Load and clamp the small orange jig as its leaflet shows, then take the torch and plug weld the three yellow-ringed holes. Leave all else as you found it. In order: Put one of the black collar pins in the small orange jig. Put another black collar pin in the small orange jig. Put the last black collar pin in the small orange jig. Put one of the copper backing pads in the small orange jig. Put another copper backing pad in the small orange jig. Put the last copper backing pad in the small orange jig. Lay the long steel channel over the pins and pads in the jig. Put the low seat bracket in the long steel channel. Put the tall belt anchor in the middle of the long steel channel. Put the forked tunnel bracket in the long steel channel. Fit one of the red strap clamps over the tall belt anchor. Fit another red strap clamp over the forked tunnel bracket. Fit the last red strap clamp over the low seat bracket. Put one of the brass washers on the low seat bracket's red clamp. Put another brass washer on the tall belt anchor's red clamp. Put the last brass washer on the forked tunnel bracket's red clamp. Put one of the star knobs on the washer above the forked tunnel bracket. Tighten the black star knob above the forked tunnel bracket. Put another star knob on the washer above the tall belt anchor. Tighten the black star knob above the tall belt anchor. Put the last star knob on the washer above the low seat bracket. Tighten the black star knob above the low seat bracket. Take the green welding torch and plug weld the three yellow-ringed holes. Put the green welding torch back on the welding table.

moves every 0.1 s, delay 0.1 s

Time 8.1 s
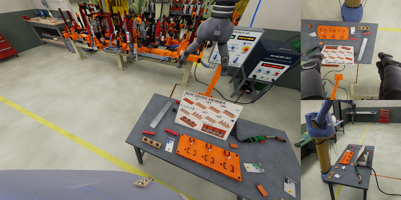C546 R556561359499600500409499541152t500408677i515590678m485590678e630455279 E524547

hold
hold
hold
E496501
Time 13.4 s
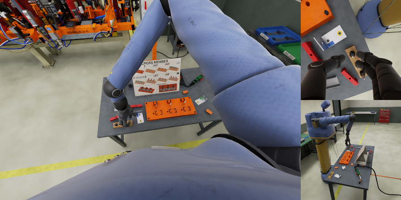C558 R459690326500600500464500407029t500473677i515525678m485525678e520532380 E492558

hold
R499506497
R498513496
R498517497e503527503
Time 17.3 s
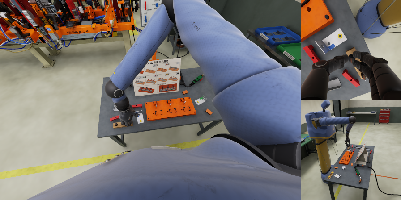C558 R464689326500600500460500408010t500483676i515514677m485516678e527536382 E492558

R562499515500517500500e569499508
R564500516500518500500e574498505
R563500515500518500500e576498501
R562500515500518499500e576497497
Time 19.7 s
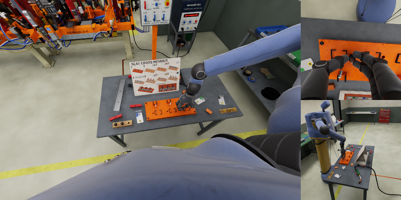C558 R565692353500600500401500485010t500483676i515514677m485516678e651541349 E492558

hold
hold
R499498499
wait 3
R500501500e506507495
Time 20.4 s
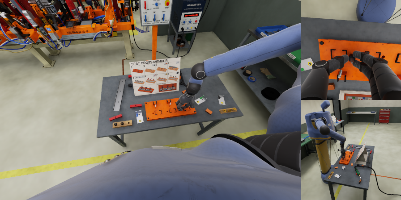C558 R565692353500600500401500485010t500483676i515514677m485516678e651541349 E492558

R501503501501500500500e509511492
R501504500e510514491
R500504500e508513493
R499503499e508513494
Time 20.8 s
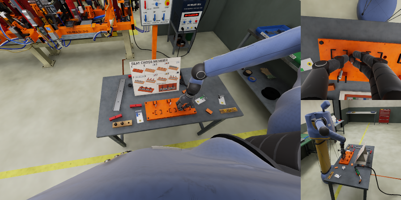C558 R566693353500600501401501485010t500483676i515514677m485516678e653543347 E492558

R498503499e507513494
R499502499
R499500499
hold
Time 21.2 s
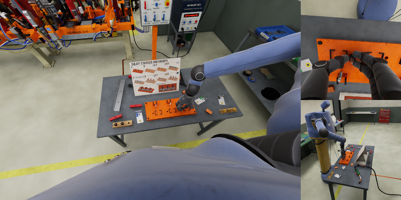C558 R566696353501600501401501485010t500483676i515514677m485516678e655549346 E492558

hold
R499502499e504506496
R499505499
Re505509495
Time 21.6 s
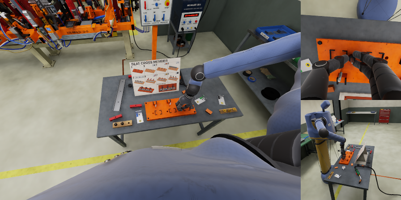C558 R566696353501600501401501485010t500483676i515514677m485516678e655549346 E492558

hold
hold
hold
Rt500506498i500497499m500495498
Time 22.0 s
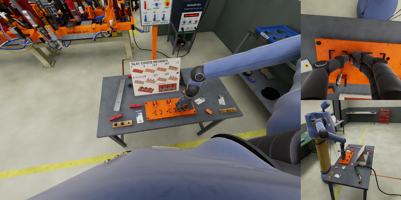C558 R566697353501600501401501485010t500483676i515514677m485516678e655552345 E492558

Rt500502500i500499500m500498500
Rt500499500i500501500m500501500
Rt500498500i500502500m500502500
Rt500497500i500504500m500504500
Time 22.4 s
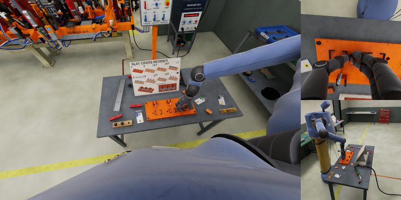C558 R566697354501600501401501485012t500481677i515515678m485517678e655551345 E492558

Rt500496500i500505500m500504500
Rt500496500m500504500
hold
Ri500502500
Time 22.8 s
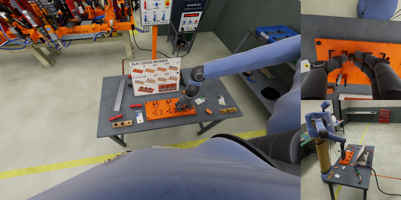C558 R566697353500600501401501485021t500477677i515520678m485521678e655552345 E492558

Ri500502500m500501500
hold
R499499499
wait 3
R499487498t500496500i500503500m500503500e511505489
R498473498e515502485
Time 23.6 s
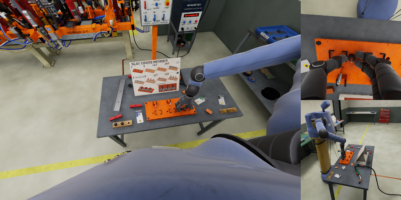C558 R566697353500600501401501485023t500477676i515522678m485522678e655552345 E492558

R494461497500499500500t500497500i500503500m500503500e510489491
R485457496500497500500e499481502
R466466491500492499500e479484521
R448480487500487499500e458493541
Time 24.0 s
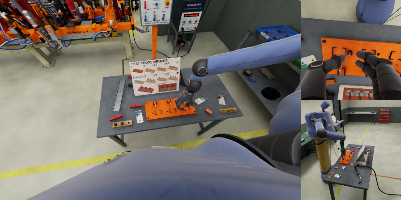C558 R563683353500600501401500483029t500473677i515525678m485525678e658548343 E492558

R438492485500485499500e442499550
R437498484499485500500e438502548
R437498483499484500500
R438497482500484500500
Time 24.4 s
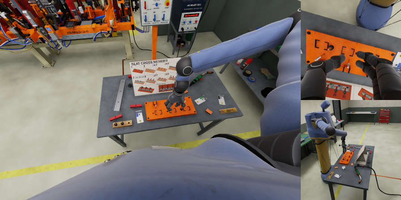C558 R540678347500600501407501464030t500473677i515525678m485525678e635546362 E492558

R444499483500486500500
R450499486500488500500e446504524
R454499488500489500500e445496521
R449500487500487500500e438493519
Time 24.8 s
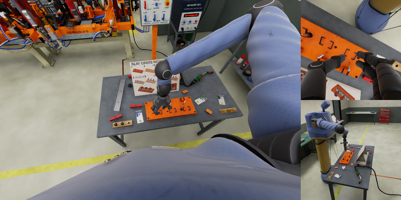C558 R517679341501600501416501445030t500473677i515525678m485525678e606549377 E492558

R441501484500485501500e431499518
R434499483500484501500e426503514
R434499482500484500500e427506511
R435496484500484500500e430503506
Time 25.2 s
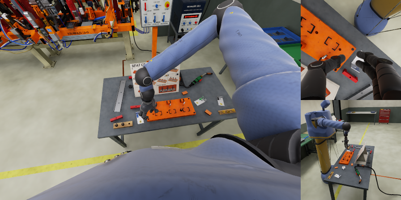C558 R493682335500600501429501429030t500473677i515525678m485525678e575550385 E492558

R434498482499483500500e431504502
R434500482499484500500e434506498
R435499483500484501500e437503494
R444505485500486501500
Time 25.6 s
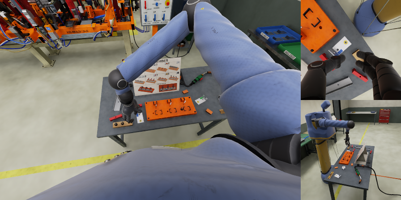C558 R466678328501600500448500414030t500473677i515525678m485525678e544549385 E492558

R454512488500489501500
R472516493500493501500
R489517496
R499512499
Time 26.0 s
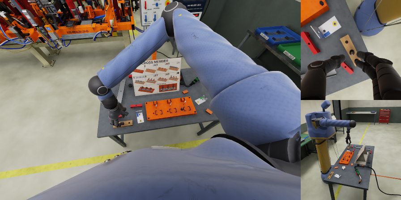C558 R448683323501600500463500407030t500473677i515525678m485525678e525553382 E492558

hold
hold
R499499498
hold
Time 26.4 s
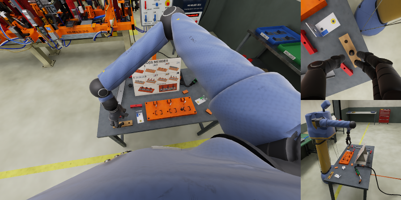C558 R447686323500600500463500407030t500473677i515525678m485525678e525556382 E492558

hold
hold
hold
hold
hold
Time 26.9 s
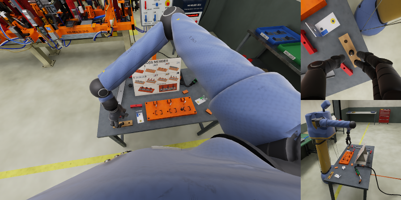C558 R447686323500600500463500407030t500473677i515525678m485525678e525556382 E492558

R500500499
hold
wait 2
R499509499
R499518499
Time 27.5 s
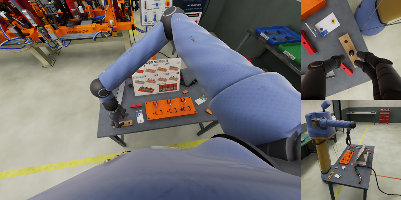C558 R447687323500600500463500407030t500473677i515525678m485525678e525556382 E492558

R500523499e498516498
R500522500
R499520499
R499516498
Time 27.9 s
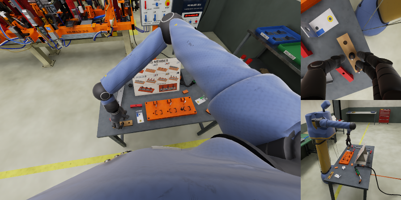C558 R447695323500600500463500407030t500473677i515525678m485525678e524561381 E492558

R499509499
R500503499501500500500
R500502500
hold
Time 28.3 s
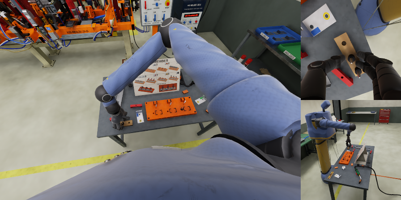C558 R447699323499600500464499407029t500473677i515525678m485525677e524565381 E492558

Rm500502501
R500500500m500502502
R500498500
hold
hold
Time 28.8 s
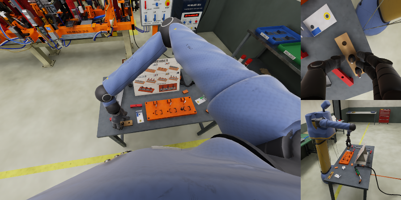C558 R447698323499600500463500407030t500473677i515525678m485526678e524565381 E492558

hold
R499499499t500505500i500495500m500495500
Rm500494500
Rt500505500
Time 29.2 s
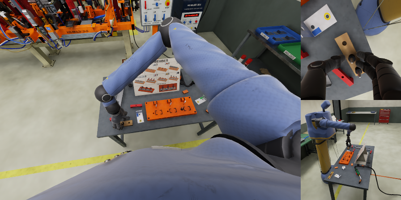C558 R447698323500600500463500407029t500474676i515525678m485525679e524564381 E492558

Rt500505500i500495500m500494499
Rt500505500i500495500m500494500
Rt500505500m500494500
Rt500505500i500495500m500495500
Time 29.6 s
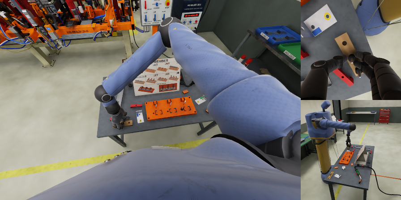C558 R447698323500600500463500407015t500480676i515519678m485518678e524564381 E492558

Rt500499500i500495500m500500499
Rt500501499i500499500m500498499
Rt500504498i500499499m500496498
Rt500508497i500498498m500494498
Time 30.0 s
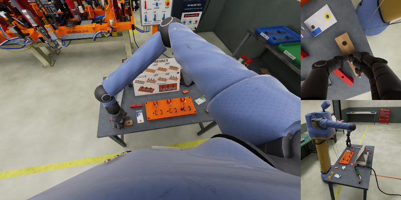C558 R447698323500600500463500407012t500481677i515515678m485517678e524564381 E492558

hold
Rt500506498i500497499
Ri500496499
hold
Rt500506498
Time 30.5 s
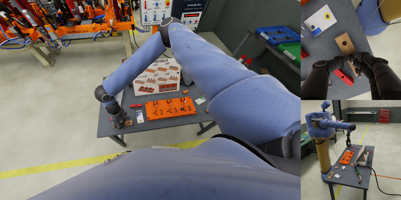C558 R447698323500600500463500407011t500483676i515516678m485516678e524564381 E492558

Rm500494498
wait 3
R499494499
R499488499i500496498
R499484499t500507498i500495498
R501482499
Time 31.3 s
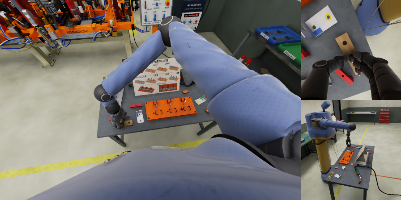C558 R447696323500600500463500407010t500483676i515516678m485516678e524563381 E492558

R508478501500503500500
R518476504500506500500e522481506
R535482509500512500500t500508497m500493498e539486508
R550492513500517499500e554494509
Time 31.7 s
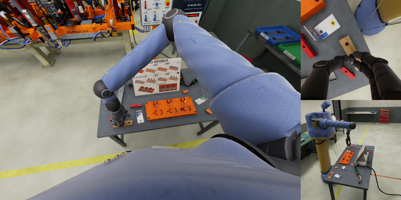C558 R451688324499600501460500409010t500483677i515515677m485516678e529557383 E492558

R560499515499520499500e567499508
R562500517499520500500e572498504
R562500516500520500500e575499501
R561499516500521499500e575499497
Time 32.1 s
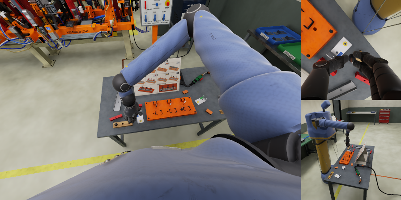C558 R474686331499600500437500423010t500483677i515515677m485516678e554555386 E492558

R560499516500521499500e574497492
R561501516500521499500e578495489
R561499516500520500500e580495482
R561499517500520499500e580497478
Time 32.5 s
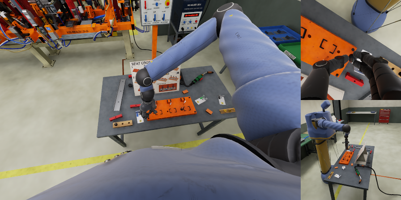C558 R500687338500600500416500445010t500483677i515515677m485516678e585553383 E492558

R561500516500520499500e578495474
R558500516500520499500e574495470
R550503513500517499500e563499471
R540505510500514499500e549500475
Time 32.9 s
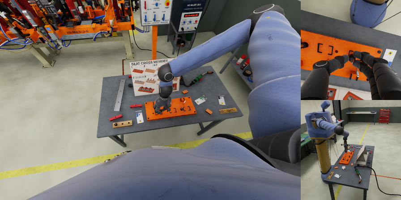C558 R525688345500600500404500472010t500483677i515515677m485516678e616552372 E492558

R523511505500508499500e528506485
R508511503501503500500e511507492
R500509500
hold
